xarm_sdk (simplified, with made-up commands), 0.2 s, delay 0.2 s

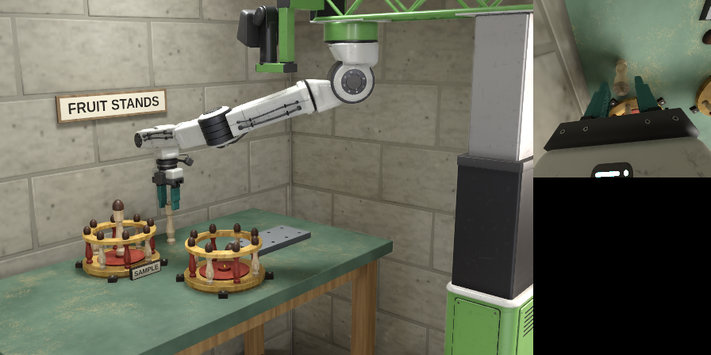R 923 163 134, 0 0 -100, -99 -16 0, 44. Base. Camera -600 1311 625, 67 -71 -21, -73 -68 -1
arm.set_servo_cartesian([922.8, 163.1, 133.7, 179.9, 0.0, -80.8])
arm.set_gripper_position(400)
base.move(0.0, 0.0, 0.0)

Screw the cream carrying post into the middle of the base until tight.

arm.set_servo_cartesian([923.4, 163.4, 115.7, 179.9, 0.0, -80.8])
arm.set_gripper_position(38)
